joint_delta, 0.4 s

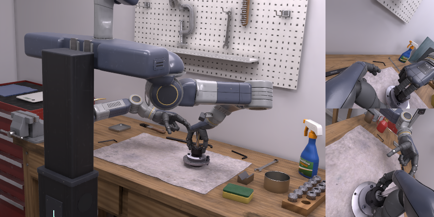R joints 42 87 -110 85 -60 44 124, 483 -102 75, 0 -1 -100, 14 99 -1, 44, tips 11 17 124, 24 76 125, 6 75 125, -10 40 62, -21 39 56. L joints 44 38 -65 79 91 -54 8, 524 20 118, -27 -84 -47, -95 30 0, 93, tips 15 7 124, 24 -101 125, 7 -101 125, -10 -40 66, -22 -39 59. Torso joints 678. Base. Camera -932 -956 677, 78 57 -26, 60 -80 4

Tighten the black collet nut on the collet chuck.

R509550438567450364687509t501496500i500505500m500504500r500500501l500500501 L499500500499500500500500t500500500m500500500r500500500l500500500 B500500500
